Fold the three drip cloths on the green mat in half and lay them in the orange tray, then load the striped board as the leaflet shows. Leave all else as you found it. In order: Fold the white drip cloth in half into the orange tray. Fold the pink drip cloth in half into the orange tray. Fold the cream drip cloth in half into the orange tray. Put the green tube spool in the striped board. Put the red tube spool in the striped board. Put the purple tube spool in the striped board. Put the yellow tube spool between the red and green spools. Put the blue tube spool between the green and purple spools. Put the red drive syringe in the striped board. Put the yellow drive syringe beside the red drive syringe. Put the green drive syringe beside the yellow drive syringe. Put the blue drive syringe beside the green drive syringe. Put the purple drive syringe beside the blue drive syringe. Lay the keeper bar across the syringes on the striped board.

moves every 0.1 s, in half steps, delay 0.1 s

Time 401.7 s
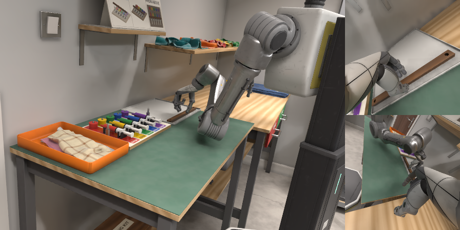C517 R605577617500600500408500461047t512508634i516594636m507547581r489543571e686467649 L529601598500600499589500455028t515471634i526427635m507427635r489457571e553587507

L500510498
L500508498
L500506498
L500506496
L500506496
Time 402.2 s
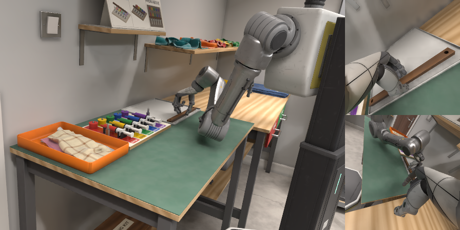C517 R605577617500600500408500461047t512508634i516594636m507547581r489543571e686467649 L529603599500600499589500455028t515471634i526427635m507427635r489457571e553587506

hold
L500500498
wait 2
Lt500499500i500502500m500502500
Lt500497500i500504500m500504500
Li500505500m500504500
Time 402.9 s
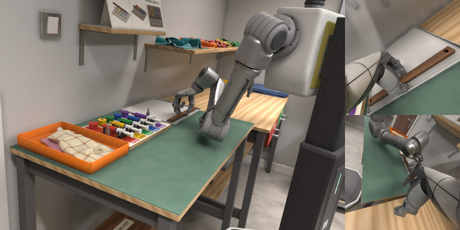C517 R605577617500600500408500461047t512508634i516594636m507547581r489543571e686467649 L529604598500600499589500455026t515470634i526428635m507428635r489457571e553587506

Lt500497500i500505500m500504500
Lt500497500i500505500m500504500
Lt500502500i500501500m500505500
Lt500499500i500501500m500501500
Lt501488497i499505498m500504498r500500498
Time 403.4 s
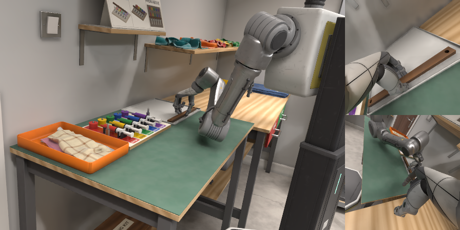C517 R605577617500600500408500461047t512508634i516594636m507547581r489543571e686467649 L529604598500600499589500455021t515470634i526433636m507434636r489457571e553587506

Lt502477493i498510496m500507496r500500497
Lt503474491i498512496m499510495r500500497
Lt502476492i498512496r500500497
Lt502476492i498513496m499511495r500500497
Lt502477492r500500497
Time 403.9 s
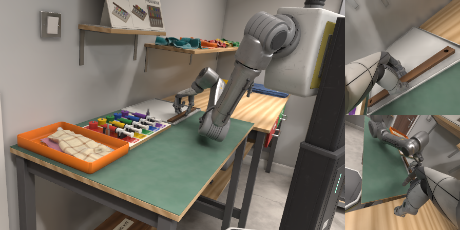C517 R605577617500600500408500461047t512508634i516594636m507547581r489543571e686467649 L529604598500600499589500455017t516466634i525434635m506434635r489456567e553587506

Lt502477491r500500497
Lt502476491r500499497
Lt502477491r500499497
L498492498t502477492r500499497
L498486498t502477492r500499498
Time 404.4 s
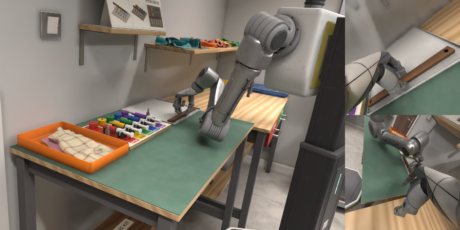C517 R605577617500600500408500461047t512508634i516594636m507547581r489543571e686467649 L529604598500600499589500455017t516466633i525434635m506434635r489456563e553587506

L500478498t502477492
L500472496t501477491r500498499
L498464496t501477491e488492515
L496458496t501477492e486492517
L492452495t501477492e486490519
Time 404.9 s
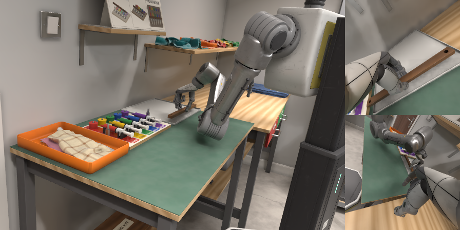C517 R605577617500600500408500461047t512508634i516594636m507547581r489543571e686467649 L529598598500600500589500455017t516466633i525434635m506434635r489453560e552586508

L489454491t501477492e486490517
L482458482500502500500t501477492
L475466471t501477492
L464470458500502500500t501477492
L457474449t501477492
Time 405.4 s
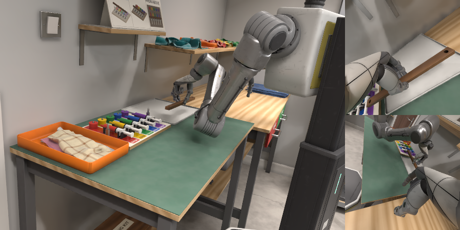C517 R605577617500600500408500461047t512508634i516594636m507547581r489543571e686467649 L524588594500600500589500454017t516466634i525434635m506434635r489453560e548585509

L452478442500502500500t501477492
L450484440t501477492
L452492438t501477492e459498449
L452494438t501477492e456496445
L453496436t501477492e464496444
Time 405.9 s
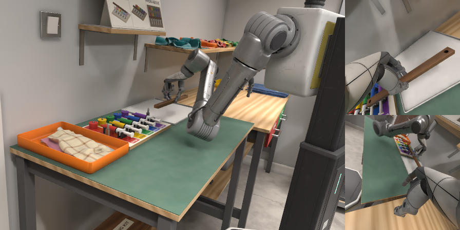C517 R605577617500600500408500461047t512508634i516594636m507547581r489543571e686468649 L512584580500600500588500453017t516466634i525434635m506434635r489453560e542585499

L453494436t500477492
L453494434t500477492
L451496434t500477492
L451496434t500477492e471490436
L451496434t500477492e467486432
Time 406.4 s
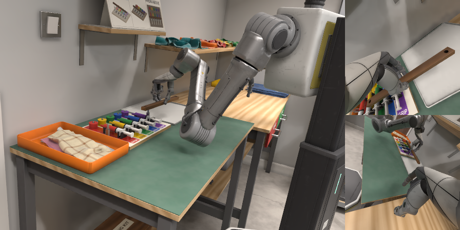C517 R605577617500600500408500461047t512508634i516594636m507547581r489543571e686468649 L500583564500600500588500453017t516466634i525434635m506434635r489453560e535585484

L453498434t500477492
L453498436t500477492
L454498439t500477492
L456496441t500477492
L458498441t500477492
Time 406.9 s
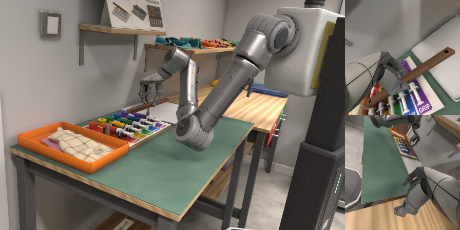C517 R605577617500600500408500461047t512508634i516594636m507547581r489543571e686468649 L487583548500600500588500453017t516466634i525434635m506434635r489453560e530582468

L458498445t500477492
L457500447t500477492
L459500449t500477492
L459500449t500477492
L461500453t499477492
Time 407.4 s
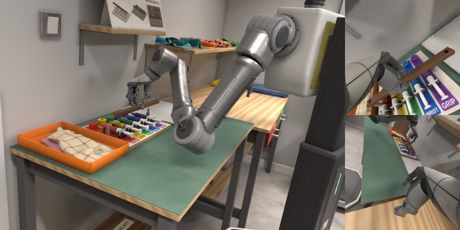C517 R605577617500600500408500461047t512508634i516594636m507547581r489543571e686468649 L476583535500600500588500453017t516466634i525434635m506434635r489453560e529580456

L468502462t499477492
L479504476t499477492e496490477
L489508487t499477492
L499512494t499477492
L502514498t499477492
